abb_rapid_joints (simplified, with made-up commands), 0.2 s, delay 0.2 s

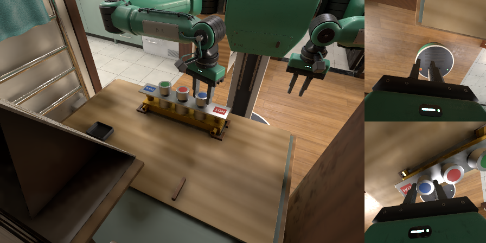R joints 89 43 -84 114 91 -95 99, 518 -162 127, 1 0 -100, -46 -89 -1, 44. L joints 100 43 -96 136 -85 86 -97, 380 141 118, 0 0 -100, -16 -99 0, 26. Torso joints 544. Camera 1076 -76 560, -69 -19 -70, -27 96 1
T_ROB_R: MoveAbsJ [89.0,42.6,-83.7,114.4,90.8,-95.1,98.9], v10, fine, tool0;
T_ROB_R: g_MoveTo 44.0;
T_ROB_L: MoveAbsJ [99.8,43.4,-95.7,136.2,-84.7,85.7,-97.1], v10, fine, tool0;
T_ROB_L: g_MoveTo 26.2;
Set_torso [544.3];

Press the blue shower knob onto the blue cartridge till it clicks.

T_ROB_R: MoveAbsJ [88.2,42.6,-84.1,114.2,89.8,-94.5,98.6], v20, fine, tool0;
T_ROB_R: g_MoveTo 32.7;
T_ROB_L: MoveAbsJ [99.7,43.3,-95.7,135.9,-84.6,85.7,-97.4], v10, fine, tool0;
